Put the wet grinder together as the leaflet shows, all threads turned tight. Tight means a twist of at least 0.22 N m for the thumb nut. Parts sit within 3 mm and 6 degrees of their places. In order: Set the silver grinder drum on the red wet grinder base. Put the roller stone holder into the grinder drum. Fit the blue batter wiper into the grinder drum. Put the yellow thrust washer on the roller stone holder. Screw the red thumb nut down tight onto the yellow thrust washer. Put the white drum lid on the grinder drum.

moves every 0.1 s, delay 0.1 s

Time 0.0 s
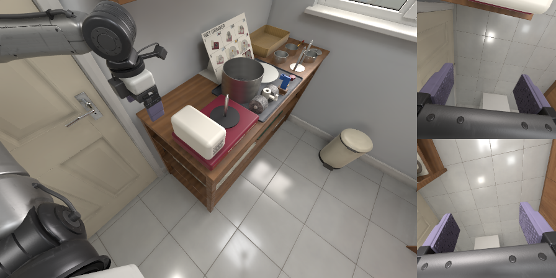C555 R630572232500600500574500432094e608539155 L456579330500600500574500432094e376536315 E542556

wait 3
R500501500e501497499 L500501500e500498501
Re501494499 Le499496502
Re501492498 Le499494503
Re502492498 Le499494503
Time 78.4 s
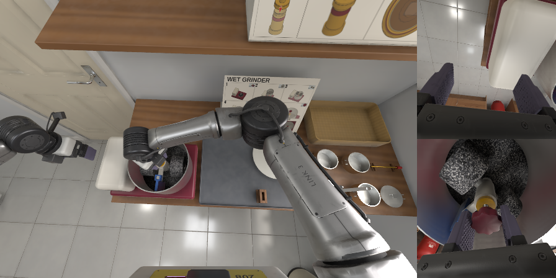C568 R451648286500600499558500581042e532587294 L384638290500600500600500494094e346570220 E500569

R500507500
R500507500
R500506500
R500505500
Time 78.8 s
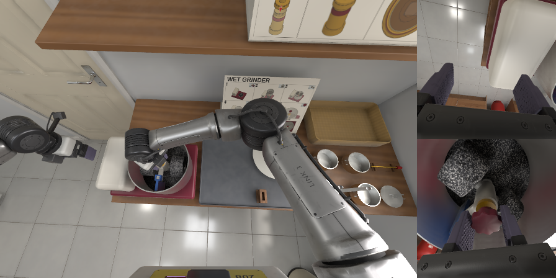C568 R451650286500600499558500581042e531589293 L384638290500600500600500494094e346570220 E500569

hold
hold
hold
R500503501500522500500
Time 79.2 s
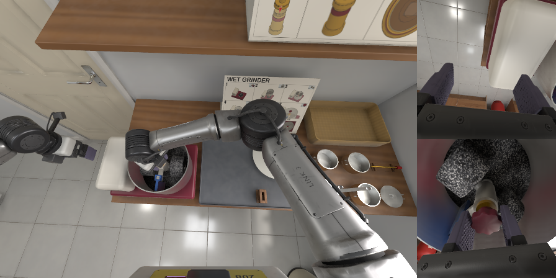C568 R451651286500600500558500581042e531589293 L384638290500600500600500494094e346570220 E500569

R499503501500544500500
R500503501500555500500
R500502501500557500500
R500502501500557500500e503515496
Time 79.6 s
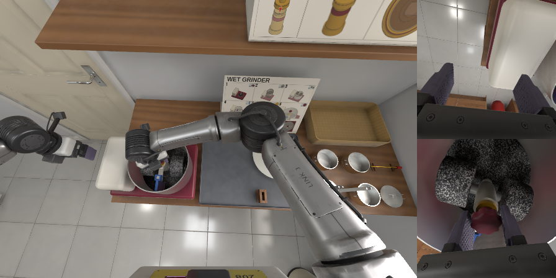C568 R451651286500600499593500536042e532591293 L384638290500600500600500494094e346570221 E500569

R500502501500557500500
R500502501500556500500
R501502501500556500500
R501502501500557500500
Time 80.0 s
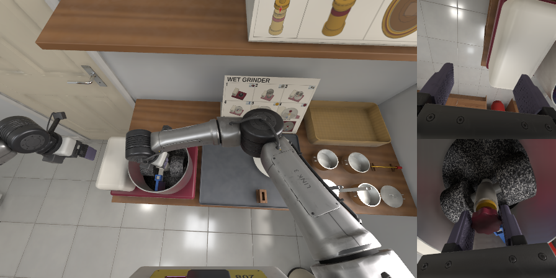C568 R451651286500600499591500460042e532596291 L384638290500600500600500494094e346570221 E500569

R501502501500557500500
R502502501500557500500e502517494
R502502501500557500500
R502502501500556500500
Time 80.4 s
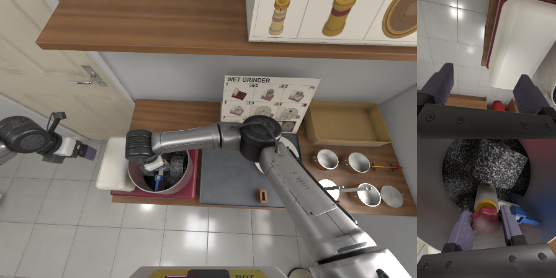C568 R451651286499600500535500406042e533601289 L384638290500600500600500494094e346570220 E500569

R502502500500556500500
R502502500500557500500e501519491
R502502500500557500500
R502501500500557500500
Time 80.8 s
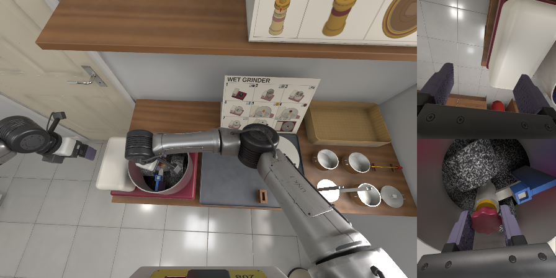C568 R451651286499600500468500405042e533608286 L384638290500600500600500494094e346570220 E500569

R502501499500556500500
R502501499500556500500e500510494
R502501499500556500500e500506496
R501501499500556500500e500501499
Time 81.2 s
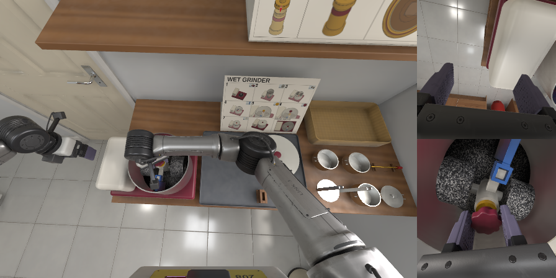C568 R451651286500600501410500456042e533614283 L384638290500600500600500494094e346570220 E500569

R501501499500556500500e500498501
R501501498500557500500e500500500
R501501498500556500500e500501500
R500501499500556500500e500503498
